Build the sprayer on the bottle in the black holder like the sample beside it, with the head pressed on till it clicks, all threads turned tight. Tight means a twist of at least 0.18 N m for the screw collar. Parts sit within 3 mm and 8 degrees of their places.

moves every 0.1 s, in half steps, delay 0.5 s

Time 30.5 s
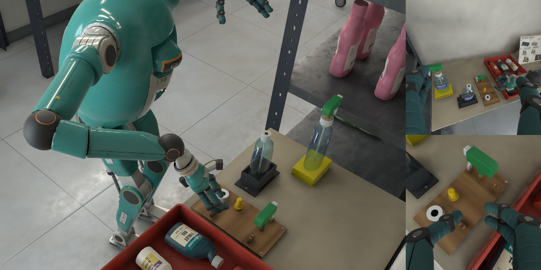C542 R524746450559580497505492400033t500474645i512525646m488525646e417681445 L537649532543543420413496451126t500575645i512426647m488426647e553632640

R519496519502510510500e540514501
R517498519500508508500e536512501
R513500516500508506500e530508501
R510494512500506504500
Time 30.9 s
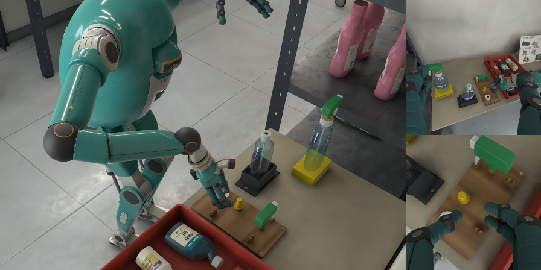C542 R530750458548588497495500400033t500474645i512525646m488525646e428688443 L537649532543543420413495451126t500575645i512426647m488426647e553633640

R506498508500504504500
R504498504
hold
hold
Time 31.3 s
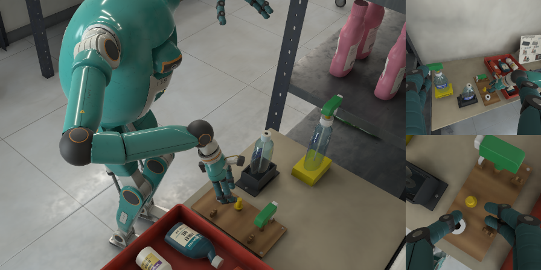C542 R533750462542591495487501401033t500474645i512525646m488525646e436692443 L537649532543543421413495451126t500575645i512426647m488426647e553633640

R504506500
R508516500
R512528500500502500500
R516534499
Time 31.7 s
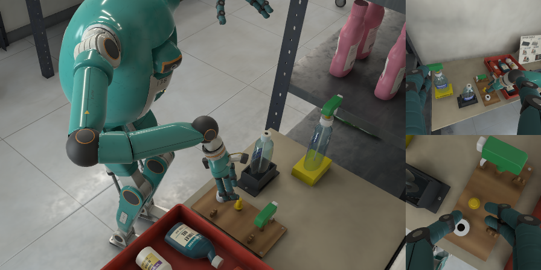C542 R534749463540592494484500401033t500474645i512525646m488525646e440693444 L537649532543543420413495451126t500575645i512426647m488426647e553633640

R516534499
R514530497
R510522498
R506512500
hold
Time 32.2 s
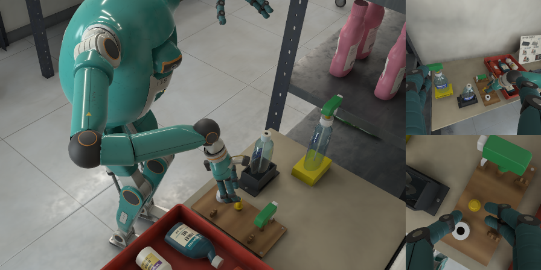C542 R536751463540592494484500401033t500474645i512525646m488525646e442695444 L537649532543543420413495451126t500575645i512426647m488426647e553633640

hold
hold
Rt500505500i500495500m500496500
hold
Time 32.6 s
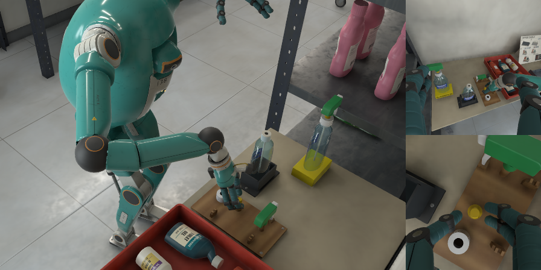C542 R539758463540592494483500401033t500474645i512525646m488525646e444699445 L537649532543543420413495451126t500575645i512426647m488426647e553633640

Rt500505500m500496500
Rt500505500i500495500m500496500
Rt500505500i500495500m500496500
Rt500505500i500495500m500496500
Rt500505500i500495500m500496500
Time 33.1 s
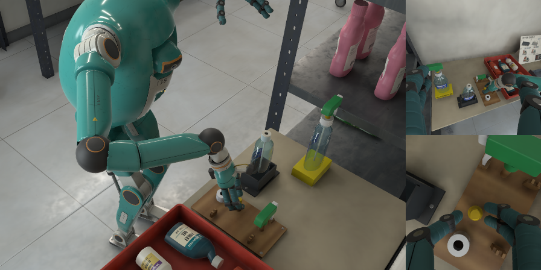C542 R539759463540592493483500401029t500477645i512523646m488523646e445700445 L537649532543543420413495451126t500575645i512426647m488426647e553633640

Rt500505500i500495500m500496500
Rt500505500i500495500m500496500
Rt500500501i500498500m500496500
Rt500499500i500500499m500496500
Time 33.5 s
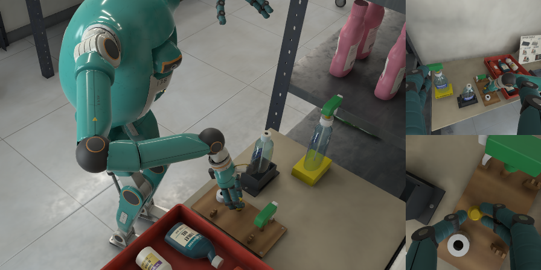C542 R539759463540592493483500401018t500483645i512517647m488519646e445700445 L537649532543543420413495451126t500575645i512426647m488426647e553633640

Ri500500499m500495500
Rm500495500
Rt500505498i500497499m500499499
Rt500510496i500494498m500497498
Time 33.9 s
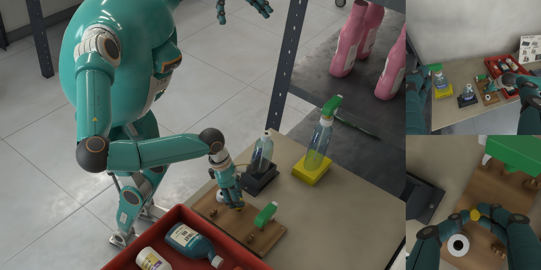C542 R539759463540592493483500401010t500487646i512513647m488514646e444700445 L537649532543543420413495451126t500575645i512426647m488426647e553633640

Rt500513495i500491497m500494497
R500494500t500510496i500493497
R500480500t500508497i500493498
R502454502
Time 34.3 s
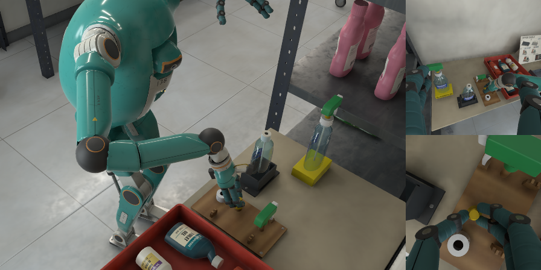C542 R539759463540592493483500401010t500485646i512514646m488511647e444700445 L537649532543543420413495451126t500575645i512426647m488426647e553633640

R502430506500498502500
R505406514500494504500
R507388520500490504500
R509386530500486504500
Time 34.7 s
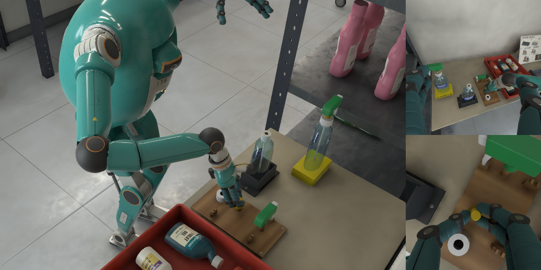C542 R539758463540592493483500401006t500489645i512513646m488512646e444699445 L537649532543543420413495451126t500575645i512426647m488426647e553633640

R513392540500486504500i500492497
R516406549500486504500t500510496i500491497m500492497
R518420557500486504500t500508497i500492497m500494497
R520436565500486504500
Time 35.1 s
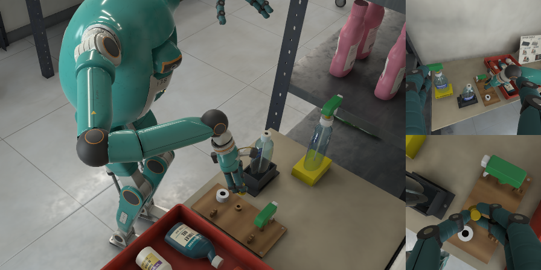C542 R540741465539592494486500401006t500488645i512513646m488511646e446693444 L537649532543543420413495451126t500575645i512426647m488426647e553633640

R525450571500486504500
R523464569502486504500
R520480561502490504500
R516490547500492504500
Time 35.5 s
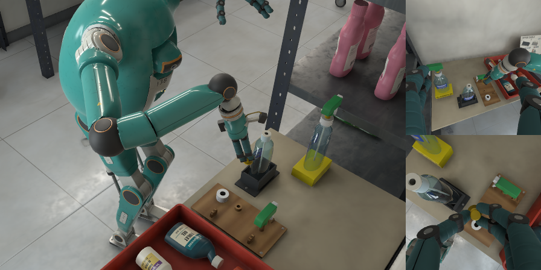C542 R543719474537593498497499400006t500489645i512512646m488511646e454684445 L537649532543543420413495451126t500575645i512426647m488426647e553633640

R509496532
R505500518500498500500
hold
hold
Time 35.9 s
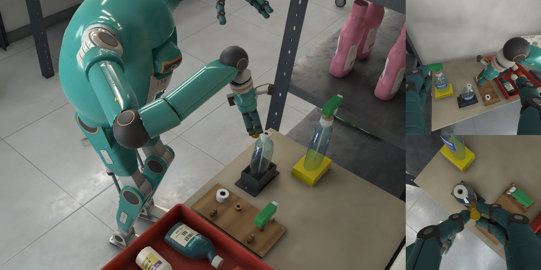C542 R548709489534594502507500400006t500488645i512512646m488511646e468681449 L537649532543543420413495451126t500575645i512426647m488426647e553633640

hold
R506500500
R514502501
R524504501498500500500
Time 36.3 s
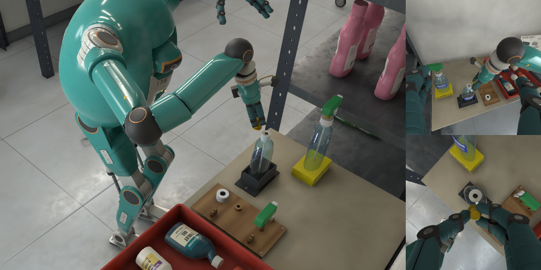C542 R549709495533594503510500400006t500488645i512512646m488511646e474681452 L537649532543543420413495451126t500575645i512426647m488426647e553633640

R530506501496500498500
R528508501496500498500
R522510501
R512508502
R504508502
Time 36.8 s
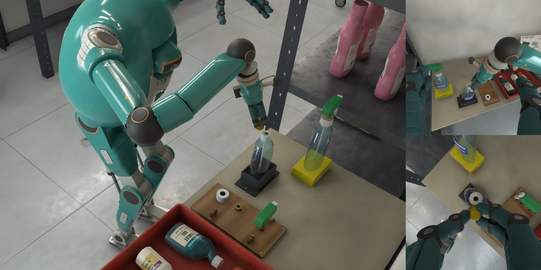C542 R551709495533594503510500400006t500488645i512512646m488511646e475681452 L537649532543543420413495451126t500575645i512426647m488426647e553633640

hold
hold
hold
R500502498
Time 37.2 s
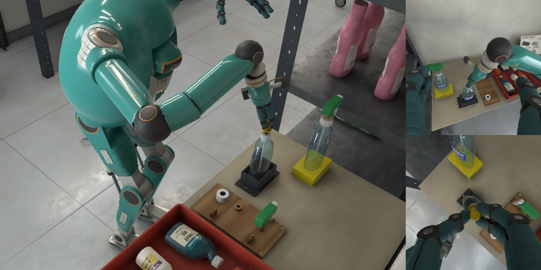C542 R557710495533594501510497401006t500488645i512512646m488511646e480682455 L537649532543543420413495451126t500575645i512426647m488426647e553633640

R500506498498500498500
R498508500
R498510500
R500512500
R500512500
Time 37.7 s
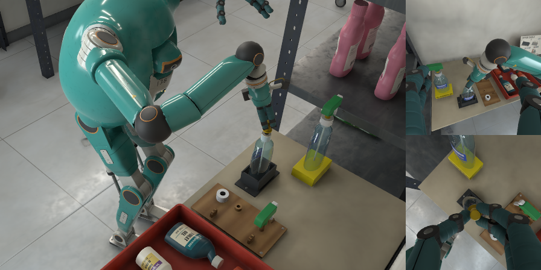C542 R557711495534594501510497401006t500488645i512512646m488511646e480682455 L537649532543543420413495451126t500575645i512426647m488426647e553633640

R500512500
R500512500
R500500500t500509497i500490496m500494498
hold
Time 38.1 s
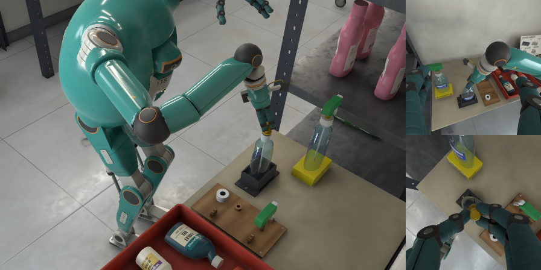C542 R557713495534594500510496401006t500488645i512512646m488511646e479683455 L537649532543543420413495451126t500575645i512426647m488426647e553633640

hold
R500500500t500509496
hold
hold
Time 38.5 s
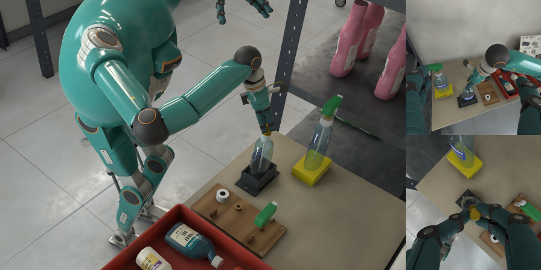C542 R557715495535594500510496401006t500488645i512512646m488511645e479684454 L537649532543543420413495451126t500575645i512426647m488426647e553633640

Rt500506498i500493498m500496499
R500498500t500501500i500498500m500499500
R500492500t500499500i500501500m500501500
R498486498500500502500t500498500i500502500m500503500
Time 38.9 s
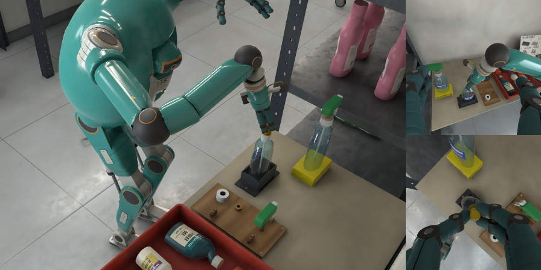C542 R557714495534594500510496401006t500489645i512512646m488511646e479684454 L537649532543543420413495451126t500575645i512426647m488426647e553633640

R494474494500502506500t500497500i500503500m500504500
R488468488500502510500t500494500i500505500m500506500
R473470477501502514500t500486499i500514499m500514500
R459482467501502518500t500482500i500517500m500517501e480468487
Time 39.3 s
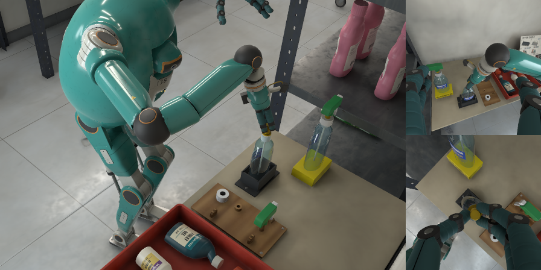C542 R557714495534594500510496401007t500488646i512513647m488511646e479684455 L537649532543543420413495451126t500575645i512426647m488426647e553633640

R448502456499504520500e463468479
R440526448499504522500t500492500m500508500
R434558446501504522500i500503500
R436586446501504522500
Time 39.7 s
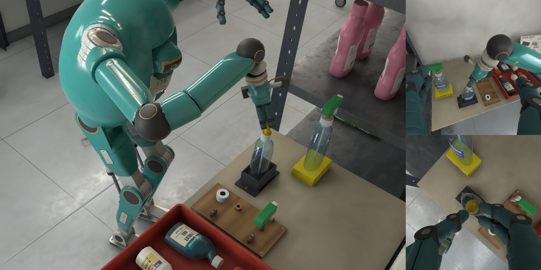C542 R555708493529596500509497400016t500483646i512517647m488516646e480680455 L537649532543543420413495451126t500575645i512426647m488426647e553633640

R444614450501504520500m500501500
R453636460501502518500
R465640473500502512500
R479626483
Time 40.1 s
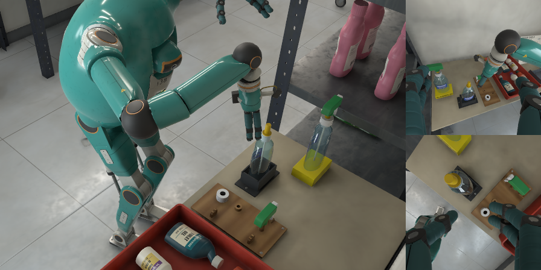C542 R543711483514599499506498400047t500467646i512532647m488531647e473675451 L537649532543543420413495451126t500575645i512426647m488426647e553633640

R492594492
R498560496
R500528500
hold
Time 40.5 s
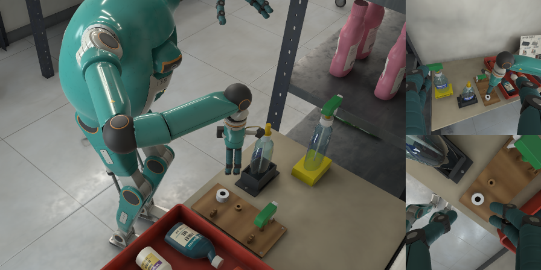C542 R530737474500600500505500400049t500466646i512532647m488532647e462684447 L537649532543543420413495451126t500575645i512426647m488426647e553633640

R500500500
hold
hold
R500506500
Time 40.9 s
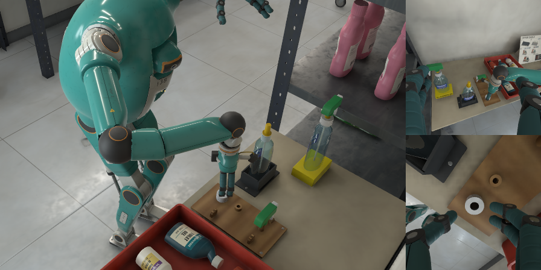C542 R529754472499600500504500400049t500466646i512532647m488532647e459692447 L537649532543543420413495451126t500575645i512426647m488426647e553633640

R500512498
R500522498
R500530498
R500532500
R500526500
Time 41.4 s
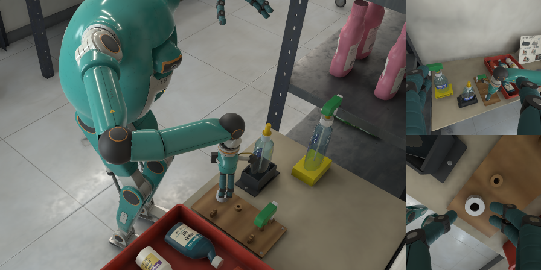C542 R529755472500600500504500400049t500466646i512532647m488532647e459693447 L537649532543543420413495451126t500575645i512426647m488426647e553633640

R500518500
R500510500
R500504500
hold
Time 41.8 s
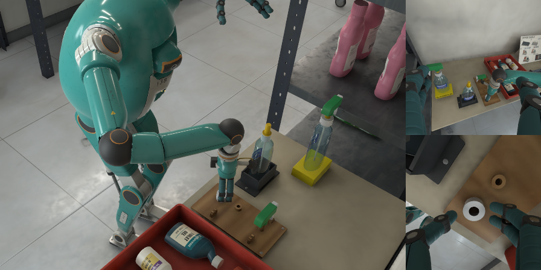C542 R528760472500600500504500400049t500466646i512532647m488532647e458695447 L537649532543543420413495451126t500575645i512426647m488426647e553633640

hold
Rt500504500i500496500m500496500
Rt500505500i500495500m500495500
Rt500505500i500495500m500495500
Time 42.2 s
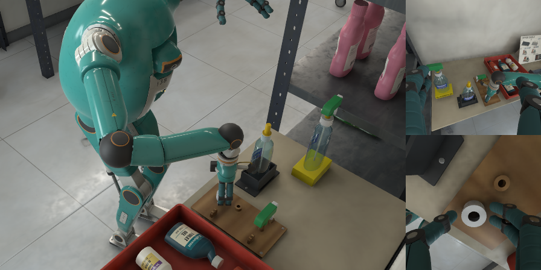C542 R529764472500600500504500400049t500466646i512532647m488532647e459697448 L537649532543543420413495451126t500575645i512426647m488426647e553633640

Rt500505500i500495500m500495500
Rt500505500i500495500m500495500
Rt500505500i500495500m500495500
Rt500505500i500495500m500495500
Rt500501500i500495500m500499500
Rt500504499i500497499m500497499
